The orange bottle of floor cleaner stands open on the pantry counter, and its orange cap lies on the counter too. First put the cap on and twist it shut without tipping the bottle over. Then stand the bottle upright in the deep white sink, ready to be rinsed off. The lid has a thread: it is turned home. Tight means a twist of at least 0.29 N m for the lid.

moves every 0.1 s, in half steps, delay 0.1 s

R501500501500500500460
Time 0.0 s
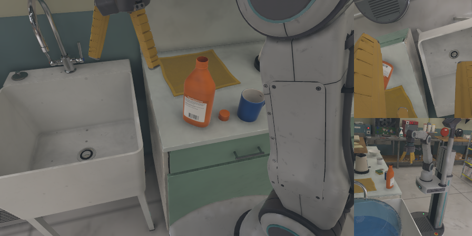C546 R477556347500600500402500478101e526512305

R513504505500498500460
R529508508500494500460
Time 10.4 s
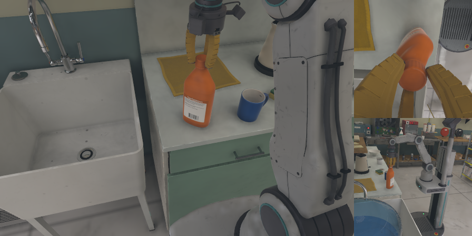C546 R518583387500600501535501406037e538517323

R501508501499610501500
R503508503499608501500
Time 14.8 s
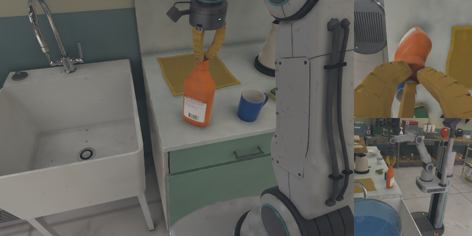C546 R518580387500600501465498594011e538516323

R501532501497600500500
R501530501496602498500
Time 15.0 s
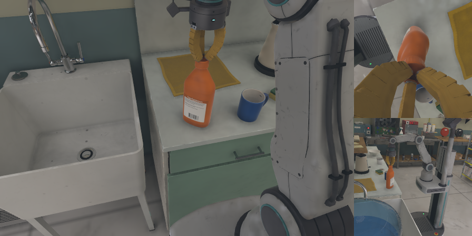C546 R518580387499600502500498600009e538516323

R501530501494600500500
R501530501497600500500
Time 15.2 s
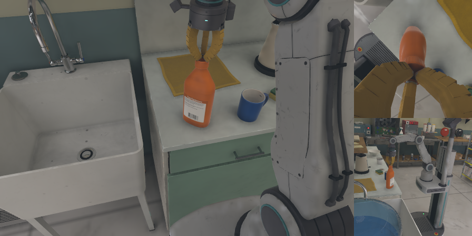C546 R518580387500600501536499593006e538517323

R501530501497600500500
R503530500494594500500
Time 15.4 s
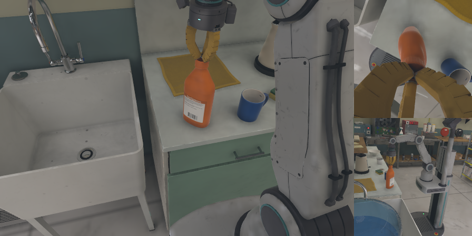C546 R518580387499600502566499575006e538516323

R503530500494562500500
hold
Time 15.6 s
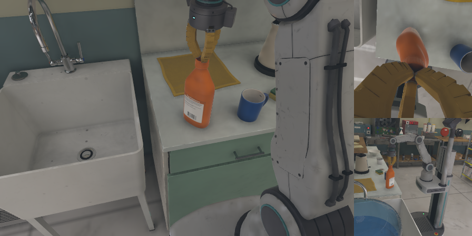C546 R518580387500600502586500552006e538516323

hold
hold
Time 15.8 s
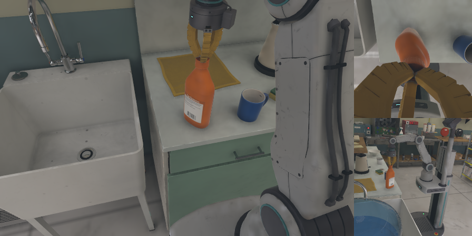C546 R518580387499600502588500548006e538516323

R501518501496504498538
R501506501
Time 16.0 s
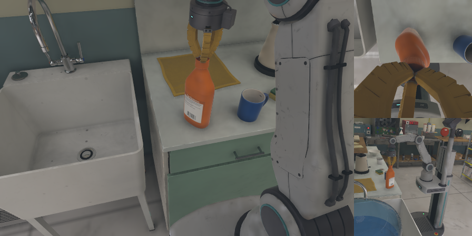C546 R518580387500600502588500548006e538517323

R501496501
R501488501499500499540
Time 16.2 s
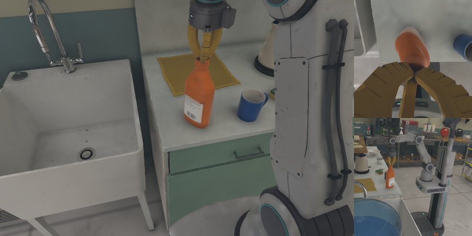C546 R518580387500600500588500547007e538517323

R501490499500500500539
hold
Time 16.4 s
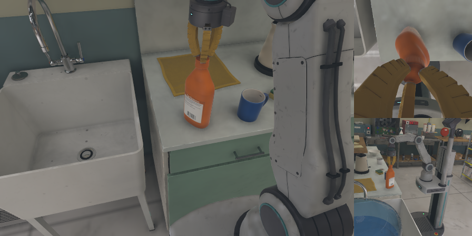C546 R518579387500600500588500547027e538517323

hold
hold
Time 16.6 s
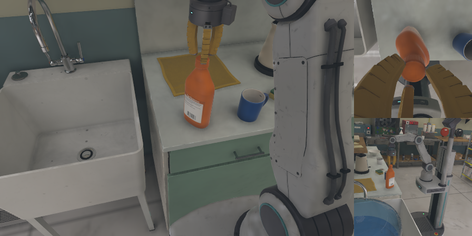C546 R518578387500600500588500547045e538517323

hold
R501502501
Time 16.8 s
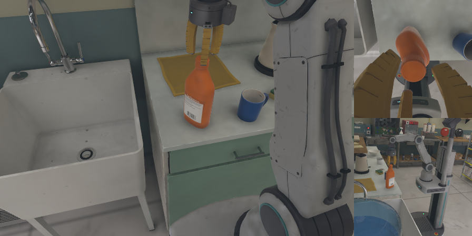C546 R518578387500600500588500547054e538517323

R501512501
R501524501500500500460
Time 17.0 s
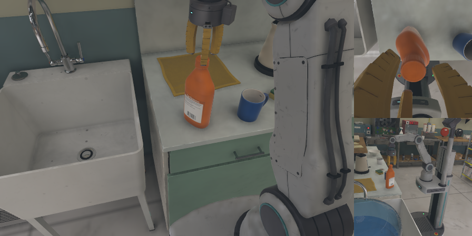C546 R518579387500600500588500547054e538517323

R503528500500500500460
R503522500500500500460
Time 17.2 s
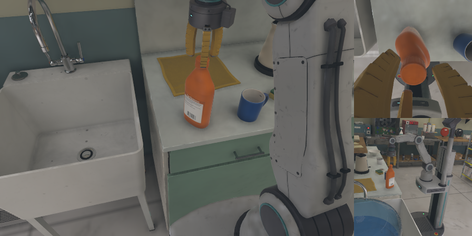C546 R518582387500600500588500547054e538517324

R503512500
R501504501500500500460
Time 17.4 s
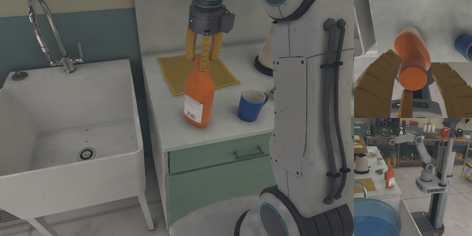C546 R518584387500600500588500547045e538517324

R503502500500500500460
hold
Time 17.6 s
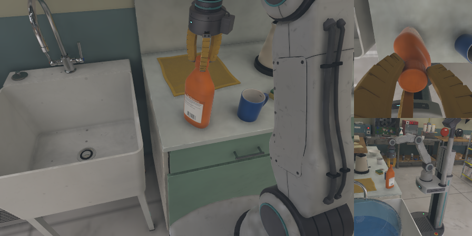C546 R518584387500600500588500547038e538517324

hold
hold
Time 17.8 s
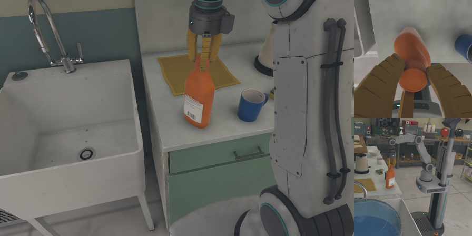C546 R518584387500600501588500547037e538517324

hold
R500492500
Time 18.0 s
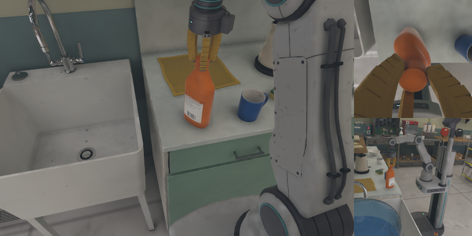C546 R518584387500600501588500547036e538517324

R496478498
R480456494500492500500
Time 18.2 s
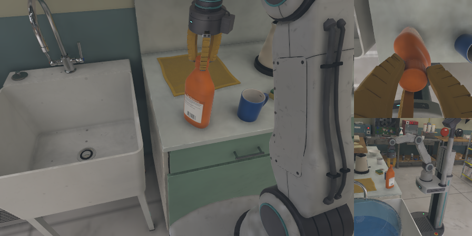C546 R518583387500600500588500547036e538517324

R462444486500486500500
R436454478500480500500
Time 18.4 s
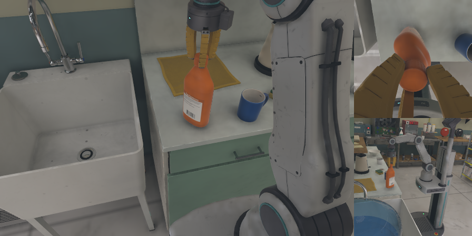C546 R515578386500600500587500550036e536517323

R414476474500474500500
R405492472501472501500
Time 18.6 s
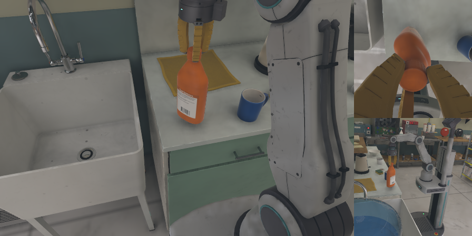C546 R507575383500600500582500557036e532518323

R405498469501472501500
R407498469500472500500
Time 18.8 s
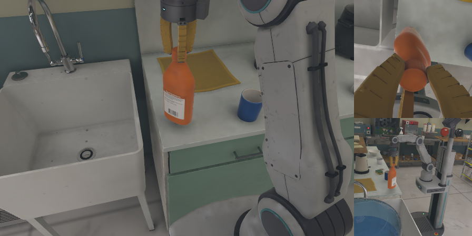C546 R496575380500600500576500565036e527519323

R407498469500472500500
R406500471501472501500
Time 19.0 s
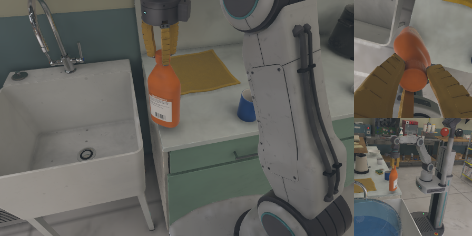C546 R485575377500600500568500573036e522521323

R406498471501472501500
R406498471500474500500
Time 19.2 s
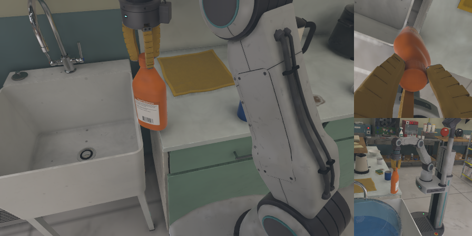C546 R475576374500600500560500580036e516524324

R407504472500474500500
R410518478501476501500
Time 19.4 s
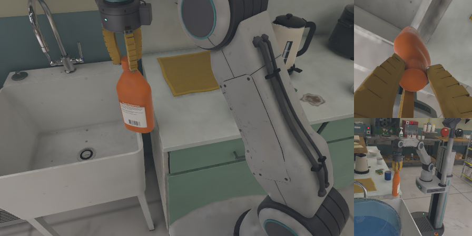C546 R464576371501600500552500585036e508530325

R417534485501482501500
R432558498
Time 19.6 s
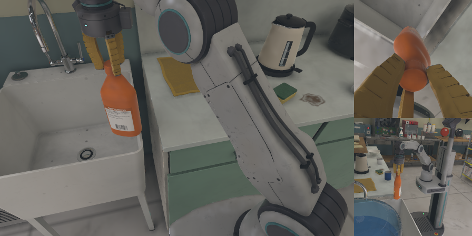C546 R454579369500600500544500590036e501537327

R450576509
R466584516501500501500
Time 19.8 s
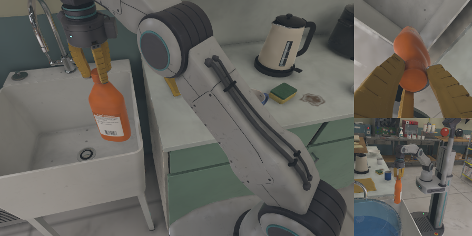C546 R447587369501600500542500591036e496543328

R474586519
R477588519
